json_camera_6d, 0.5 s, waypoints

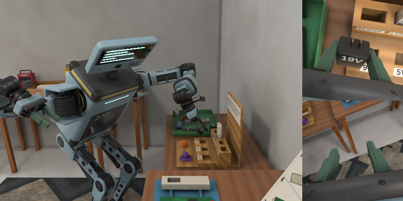R -365 76 933, 80 60 -5, -27 28 -92, 50. L 274 142 1376, 56 79 24, -13 37 -92, 50. Base. Camera 643, -5 -96 -29
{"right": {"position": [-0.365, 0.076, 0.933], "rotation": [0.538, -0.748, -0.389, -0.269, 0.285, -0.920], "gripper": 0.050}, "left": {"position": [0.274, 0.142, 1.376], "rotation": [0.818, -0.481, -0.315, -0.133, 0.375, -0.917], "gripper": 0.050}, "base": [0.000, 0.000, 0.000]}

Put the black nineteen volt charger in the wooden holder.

{"right": {"position": [-0.366, 0.077, 0.933], "rotation": [0.537, -0.749, -0.389, -0.269, 0.285, -0.920], "gripper": 0.050}, "left": {"position": [0.255, 0.200, 1.200], "rotation": [0.452, -0.836, -0.311, -0.078, 0.310, -0.948], "gripper": 0.038}, "base": [0.000, 0.000, 0.000]}
